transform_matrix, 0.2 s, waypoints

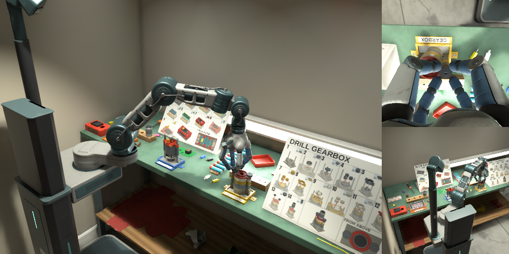R 375 -551 120, 0 0 -100, 70 72 0, 28, tips 0 -23 157, 23 0 157, 0 24 157, -24 0 157. Base. Camera -603 -1081 791, 72 56 -41, 62 -78 1
matrix: -0.717 0.697 0.000 0.375 0.697 0.717 0.001 -0.551 0.001 0.000 -1.000 0.120; gripper: 0.028; thumb: 0.000 -0.023 0.157; index: 0.023 0.000 0.157; middle: 0.000 0.024 0.157; ring: -0.024 0.000 0.157
base: 0.000 0.000 0.000

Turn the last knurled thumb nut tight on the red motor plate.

matrix: -0.965 0.262 -0.001 0.374 0.262 0.965 0.001 -0.550 0.001 0.001 -1.000 0.120; gripper: 0.021; thumb: 0.000 -0.019 0.157; index: 0.020 0.000 0.157; middle: 0.000 0.021 0.157; ring: -0.020 0.000 0.157
